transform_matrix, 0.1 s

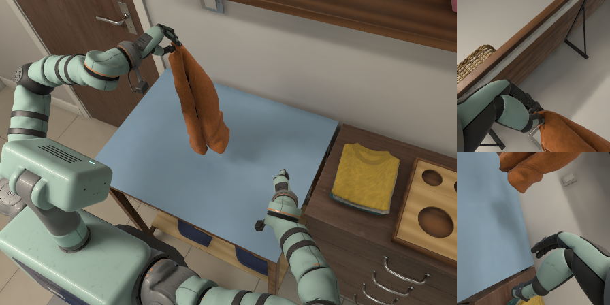R 452 -323 170, 37 -15 -92, 78 58 23, 62, tips 13 2 105, 18 77 106, 3 76 105. L 541 19 523, 68 -18 -71, -69 18 -71, 0, tips 12 -31 104, 18 -42 105, 4 -40 105. Base. Camera -14 -481 1125, 45 32 -83, 46 -88 -10
right matrix: -0.497 0.783 0.375 0.452 0.801 0.580 -0.148 -0.323 -0.333 0.226 -0.915 0.170; gripper: 0.062; thumb: 0.013 0.002 0.105; index: 0.018 0.077 0.106; middle: 0.003 0.076 0.105
left matrix: -0.257 -0.686 0.681 0.541 -0.967 0.179 -0.184 0.019 0.004 -0.705 -0.709 0.523; gripper: 0.000; thumb: 0.012 -0.031 0.104; index: 0.018 -0.042 0.105; middle: 0.004 -0.040 0.105
base: 0.000 0.000 0.000

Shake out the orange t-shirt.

right matrix: -0.490 0.828 0.274 0.444 0.842 0.531 -0.098 -0.346 -0.226 0.183 -0.957 0.149
left matrix: -0.255 -0.687 0.681 0.541 -0.967 0.178 -0.183 0.018 0.004 -0.705 -0.709 0.523; thumb: 0.018 -0.068 0.082; index: 0.014 -0.017 0.091; middle: 0.005 -0.028 0.097
